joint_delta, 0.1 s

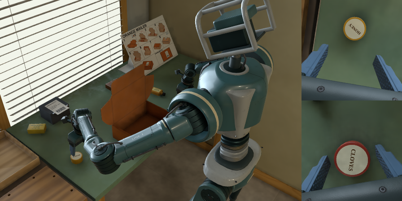R joints 38 58 -63 89 57 -60 31, 471 -363 19, 23 0 -97, 1 -100 0, 80. L joints 56 53 -67 86 64 -72 31, 536 339 113, 23 0 -97, 1 -100 0, 80. Torso joints 486. Base. Camera -379 972 1165, 50 -62 -60, -78 -63 0

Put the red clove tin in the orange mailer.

R500500500500500500500460 B500500500
